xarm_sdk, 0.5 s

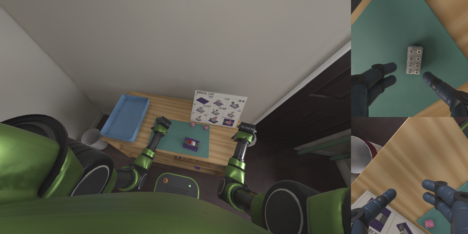R 520 -378 145, 0 0 -100, -77 64 0, 42, tips 0 -30 145, 12 29 146, -12 29 146. L 495 203 85, 0 -1 -100, 73 68 0, 41, tips 0 30 145, 12 -29 147, -12 -29 146. Base. Camera 100 13 984, 51 10 -85, 19 -98 0
right.set_servo_cartesian([520.4, -378.5, 145.2, 179.9, -0.1, -129.7])
right.set_gripper_position(281)
right.move_thumb(0.0, -30.1, 145.3)
right.move_index(11.5, 28.5, 146.4)
right.move_middle(-11.5, 28.8, 146.4)
left.set_servo_cartesian([494.5, 202.8, 84.6, -179.7, 0.5, 132.8])
left.set_gripper_position(279)
left.move_thumb(0.0, 29.8, 145.4)
left.move_index(11.5, -28.8, 146.6)
left.move_middle(-11.5, -28.6, 146.4)
base.move(0.0, 0.0, 0.0)

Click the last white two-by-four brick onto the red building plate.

right.set_servo_cartesian([520.5, -378.6, 145.1, 179.9, 0.0, -129.7])
right.set_gripper_position(279)
right.move_thumb(0.0, -30.0, 145.1)
right.move_index(11.5, 28.0, 146.3)
right.move_middle(-11.5, 28.7, 146.3)
left.set_servo_cartesian([496.6, 215.1, 51.3, -180.0, 0.1, 134.0])
left.set_gripper_position(281)
left.move_index(11.5, -28.3, 146.5)
left.move_middle(-11.5, -28.7, 146.4)
base.move(0.1, 0.0, 0.0)
